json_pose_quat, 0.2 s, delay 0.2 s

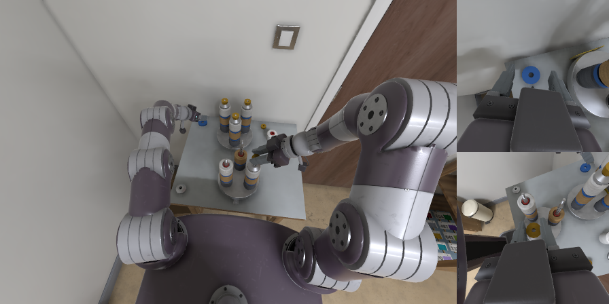R 364 -47 276, 11 70 -71, 99 -16 -1, 31. L 722 254 80, 64 -29 -71, -42 -91 -1, 71. Base. Camera 13 9 837, 54 6 -84, 12 -99 0
{"right": {"position": [0.364, -0.047, 0.276], "rotation": [0.251, -0.705, -0.597, -0.289], "gripper": 0.031}, "left": {"position": [0.722, 0.254, 0.080], "rotation": [0.077, 0.901, -0.203, 0.374], "gripper": 0.071}, "base": [0.000, 0.000, 0.000]}

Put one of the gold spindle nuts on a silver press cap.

{"right": {"position": [0.363, -0.047, 0.272], "gripper": 0.020}, "left": {"position": [0.726, 0.251, 0.067], "gripper": 0.067}}
